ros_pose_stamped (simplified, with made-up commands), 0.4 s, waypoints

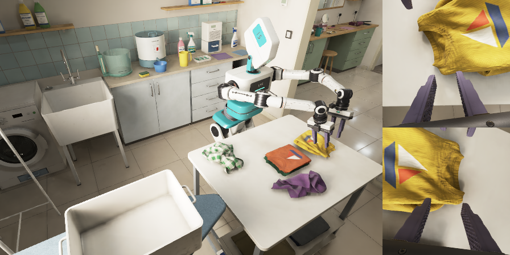R 636 14 88, 20 23 -95, 98 -3 20, 57. L 640 166 88, 18 -17 -97, -97 10 -20, 38. Base. Camera 1045 -1205 952, -68 46 -57, 58 82 -3
right_pose: {position: {x: 0.6365, y: 0.0139, z: 0.0882}, orientation: {x: -0.700, y: -0.698, z: -0.152, w: 0.012}}
right_gripper: {position: 0.0569}
left_pose: {position: {x: 0.6400, y: 0.1659, z: 0.0881}, orientation: {x: -0.658, y: 0.742, z: -0.125, w: 0.012}}
left_gripper: {position: 0.0380}
base: {forward: 0.0000, left: 0.0000, turn_left: 0.000}

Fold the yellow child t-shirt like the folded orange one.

right_pose: {position: {x: 0.6307, y: 0.0029, z: 0.0882}, orientation: {x: -0.792, y: -0.588, z: -0.158, w: 0.043}}
left_pose: {position: {x: 0.6326, y: 0.1743, z: 0.0879}, orientation: {x: -0.553, y: 0.821, z: -0.142, w: 0.029}}
left_gripper: {position: 0.0398}
base: {forward: 0.0001, left: 0.0000, turn_left: 0.000}
